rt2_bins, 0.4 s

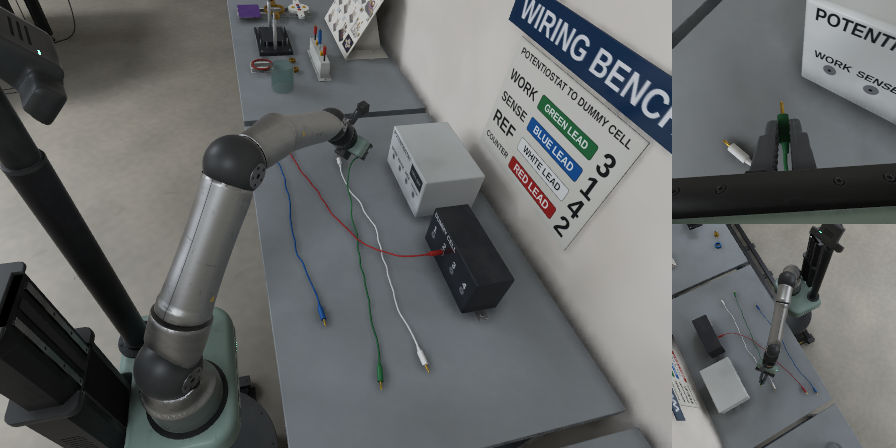R 541 534 77, 53 41 -74, 61 -79 -1, 11. Base. Camera 222 -343 796, 19 64 -74, 97 -22 7

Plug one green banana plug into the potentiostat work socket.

0 145 129 123 128 128 48 255 128 128 128
